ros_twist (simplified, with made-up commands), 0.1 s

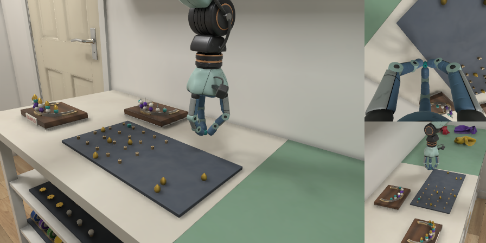R 536 -91 72, 1 -1 -100, -40 92 -1, 10, tips 0 -14 146, 11 7 145, -11 6 145. Base. Camera 57 -415 303, 72 60 -35, 65 -76 4

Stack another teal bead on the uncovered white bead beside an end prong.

twist: {linear: {x: 0.095, y: 0.262, z: 0.039}, angular: {x: 0.00, y: 0.00, z: 0.00}}
gripper: {position: 0.007}
thumb: {thumb_x: 0.000, thumb_y: 0.000, thumb_z: 0.000}
index: {index_x: 0.000, index_y: 0.000, index_z: 0.000}
middle: {middle_x: 0.000, middle_y: 0.000, middle_z: 0.000}
cmd_vel: {linear: {x: 0.000, y: 0.000}, angular: {z: 0.00}}
